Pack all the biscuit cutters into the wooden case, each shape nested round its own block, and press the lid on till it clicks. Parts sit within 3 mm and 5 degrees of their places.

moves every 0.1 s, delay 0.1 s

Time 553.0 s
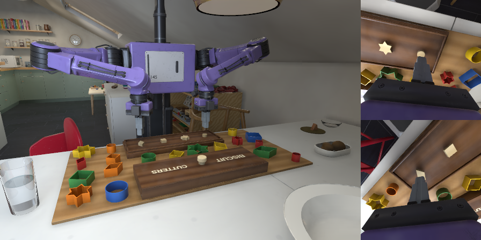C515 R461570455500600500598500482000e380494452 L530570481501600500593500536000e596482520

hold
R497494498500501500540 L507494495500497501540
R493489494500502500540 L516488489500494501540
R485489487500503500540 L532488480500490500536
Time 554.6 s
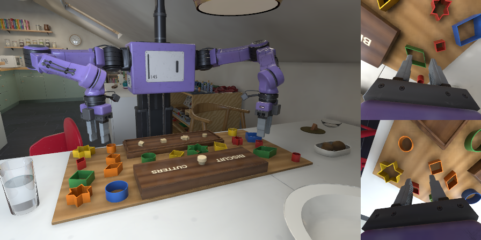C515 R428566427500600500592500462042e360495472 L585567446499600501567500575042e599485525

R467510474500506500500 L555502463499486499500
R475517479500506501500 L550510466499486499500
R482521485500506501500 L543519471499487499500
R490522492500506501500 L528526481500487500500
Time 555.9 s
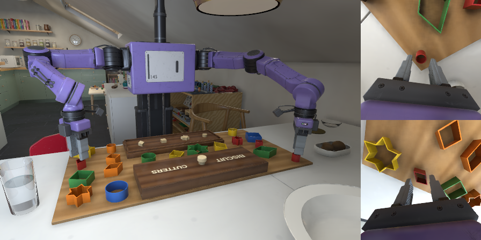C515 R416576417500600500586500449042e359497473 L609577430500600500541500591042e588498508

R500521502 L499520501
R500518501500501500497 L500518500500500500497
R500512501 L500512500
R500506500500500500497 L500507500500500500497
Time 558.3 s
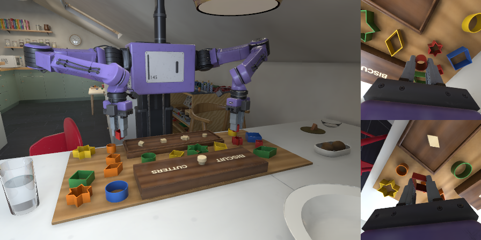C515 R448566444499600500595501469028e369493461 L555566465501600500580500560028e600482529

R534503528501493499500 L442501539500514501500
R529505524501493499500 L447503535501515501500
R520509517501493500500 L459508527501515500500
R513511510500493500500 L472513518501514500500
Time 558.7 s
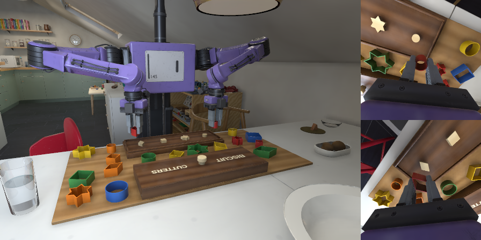C515 R459567453500600500597500477028e378493454 L535566477500600500589500545028e598481523

R506510505 L485512510500510501500
hold
hold
hold
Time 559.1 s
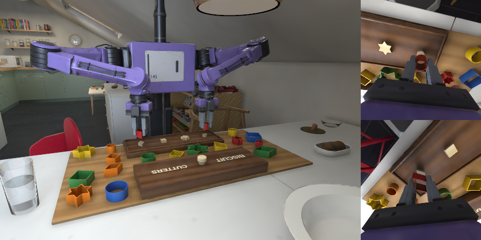C515 R461570455500600500598500482028e380494452 L530570481500600500594500535028e596482521

hold
hold
R501503500 L500503500
R501507500 L500507500
R501514500 L500513501
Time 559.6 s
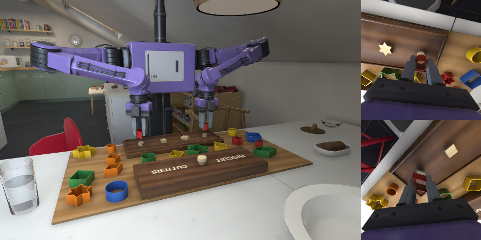C515 R461570455500600500598500482028e380494452 L530570481500600500594501535028e596482521

R501519500 L500518500
R500520500 L499520500
R500518500 L500519500
R500513500 L500513500
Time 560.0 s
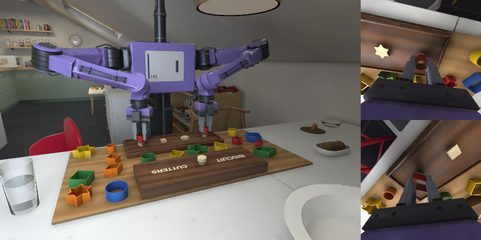C515 R461576455500600500598500482028e382497451 L530576481500600500594500535028e596485519

R500507500500500500510 L500507500500500499511
hold
R500497500 L500498501
R500486500 L500489500
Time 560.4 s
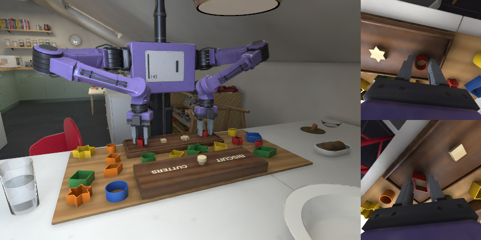C515 R461579455500600500598500482038e382497451 L530579481500600500594500535039e595486518

R499473497 L501478500500499500500e505493509
R495467484 L509470498500496501500e508489517
R490468468500499500511 L519468495500491500500e512487524
R485478453 L533475491500487500500e515492530
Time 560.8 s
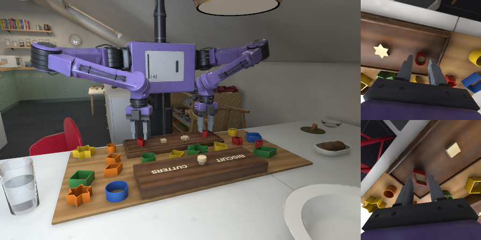C515 R460571452500600500598500482038e379493453 L531572481500600500593500538039e597483522

R482488443 L543485488500484500518e516497533
R480496438 L550494486500483500500
R480499436500499500500 L553499486500483500500
R480500437 L553503486501483500500
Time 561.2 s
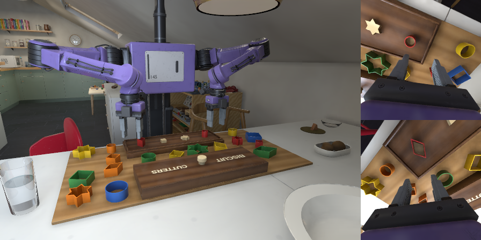C515 R455566433500600501598500483049e376492455 L546566477500600500584500554057e602482534

R480503438 L551507487500483500500
R482511444 L542514489500483499500
R485520453499499500500 L532521492500483499500
R490526469e510511492 L519523495500483499500
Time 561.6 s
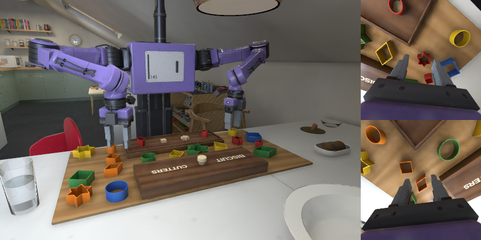C515 R449568413500600501599500484049e379492453 L562569473499600500572500570057e605485539

R494526484e506512495 L510522498500484499500
R498519494 L503515499500488500500
R499510499 L500508501500494500500
L500502500
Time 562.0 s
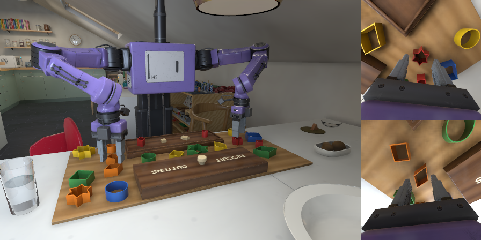C515 R447576406500600500599500484049e381495452 L566576472500600500559500581057e605487538

hold
hold
hold
R500508500 L500508500
R501516500500500500497 L500517500500500500497
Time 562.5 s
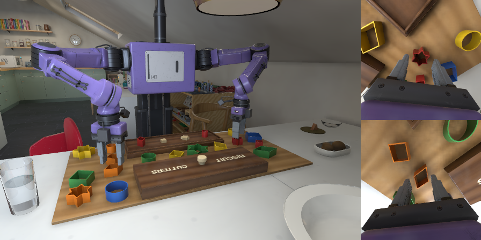C515 R447576407500600500599500484049e381495452 L566576472500600500558500581057e605488538

R501520501 L500521500
R501518500500500500497 L500518500500500500497
R500512500 L499512500
R499507500500500500497 L499506500499500500497
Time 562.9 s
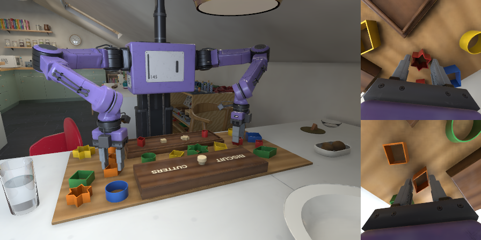C515 R447583407500600500599500484043e382497451 L566583472500600501558500581051e604490536

hold
R500501501500500500497 L500501500500500500497
hold
R500496500500500500497 L500497500500500500497
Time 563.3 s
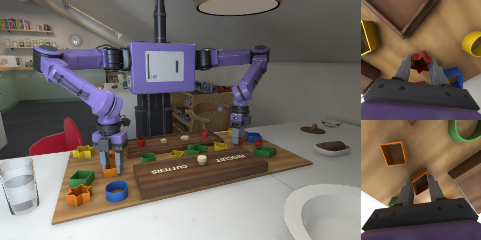C515 R447584407500600500599500484037e382498451 L565584472500600500558500581045e604490535

R500485500 L500488501
R500473501500498500500 L499477501500500500497
R502462505500493500500 L496464500500503500500
R504458511500487500500 L489457500500506500500e500485507
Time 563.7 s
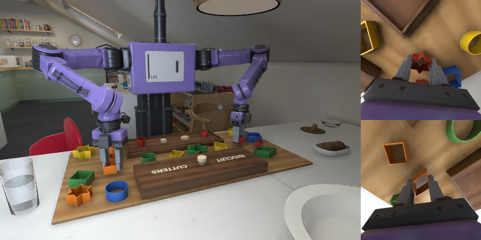C515 R447578407500600500599500485036e381495452 L565579472500600500558500581043e604488537

R507464523500482500500 L476461500500510500500e497486498
R510474534500479500500 L462471501500512500500e493488486
R512486542500477501500 L451483501500513500500e489491474
R513494545500477501500 L445492501500513500500
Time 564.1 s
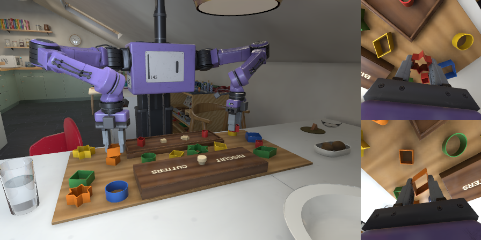C515 R449567415500600499600500506036e377491454 L557567472500600500567500574043e603483534

R514498547501477500500 L443498502501512500500
R515499548501477500500 L443500502501512500500
R515500548501478500500e500502500 L443500502500513500500
R515500547500478500500 L443500502500513501500
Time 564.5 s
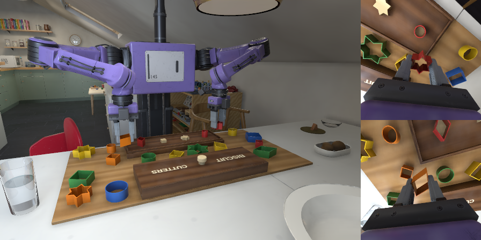C515 R454566431500600500594500533036e376490455 L538566472501600500577499563043e596481521

R515501547501478500500 L443500502500513501500
R514501545501477500500 L444500501500513501500
R512503540501477500500 L449502501500513501500
R510504534500477500500 L456504501499513501500
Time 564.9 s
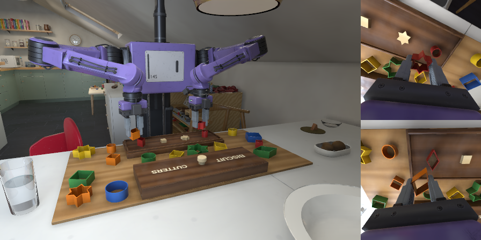C515 R459566447499600500582500557036e378490454 L518566472501600501586499551043e586481507

R507509524500478500500 L468509500499512501500
R505511515500479500500 L479512501500512501500
R503510507501485500500 L490510500500508500500
hold
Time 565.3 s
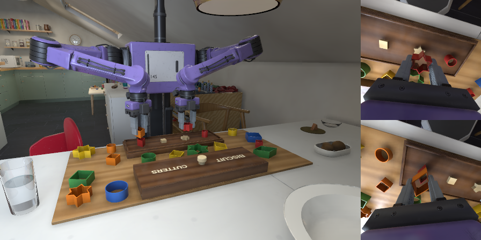C515 R461568454499600499567501574036e381490452 L508568472500600500592500539043e580482502

L499502500
hold
hold
hold
